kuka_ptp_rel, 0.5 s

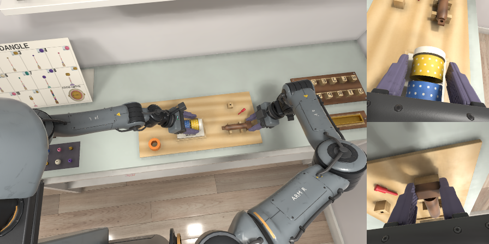R joints 87 68 -115 67 -63 35 1, 445 -523 863, 0 43 -90, -100 0 0, 37. L joints 86 -8 -124 71 -7 10 -91, 466 -270 891, 1 -76 -65, -100 -1 0, 60. Torso joints 506. Base. Camera 139 -192 1752, 37 -4 -93, -12 -99 -1

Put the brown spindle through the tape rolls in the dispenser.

R: PTP_REL {A1 6.76, A2 3.10, A3 2.61, A4 5.63, A5 -8.15, A6 -2.84, A7 1.00}
R: GRIP(27.2)
L: PTP_REL {A1 8.62, A2 10.00, A3 2.26, A4 14.44, A5 -2.45, A6 -0.97, A7 1.93}
